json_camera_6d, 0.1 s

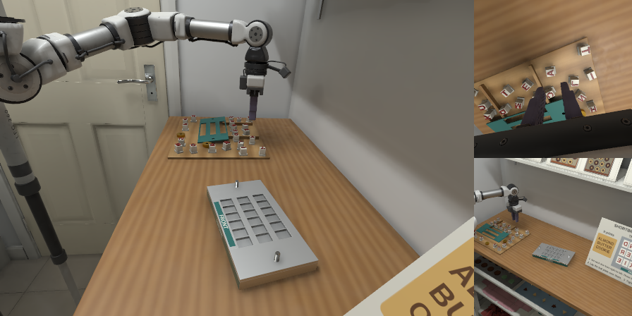R 49 -137 756, -5 89 46, -5 46 -89, 26. Base. Camera 329, 5 -89 -45
{"arm": {"position": [0.049, -0.137, 0.756], "rotation": [0.998, 0.066, -0.024, -0.051, 0.460, -0.886], "gripper": 0.026}, "base": [0.000, 0.000, 0.000]}

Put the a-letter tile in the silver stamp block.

{"arm": {"position": [0.052, -0.104, 0.777], "rotation": [0.998, 0.066, -0.024, -0.052, 0.460, -0.886], "gripper": 0.026}, "base": [0.000, 0.000, 0.000]}
